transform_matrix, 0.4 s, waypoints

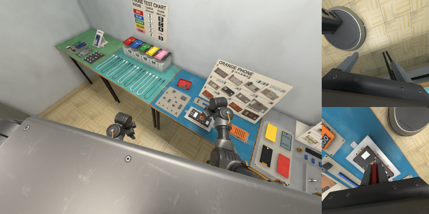R 534 -214 98, 0 0 -100, -66 75 0, 16. L 309 287 63, 0 0 -100, 80 60 0, 94. Base. Camera 115 17 841, 50 13 -86, 26 -97 0
right matrix: -0.754 -0.656 0.002 0.534 -0.656 0.754 0.000 -0.214 -0.002 -0.002 -1.000 0.098; gripper: 0.016
left matrix: -0.604 0.797 0.002 0.309 0.797 0.604 0.000 0.287 -0.001 0.001 -1.000 0.063; gripper: 0.094
base: 0.000 0.000 0.000

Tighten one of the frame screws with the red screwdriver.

right matrix: 0.046 -0.999 0.003 0.532 -0.999 -0.046 0.001 -0.214 -0.001 -0.003 -1.000 0.099; gripper: 0.000
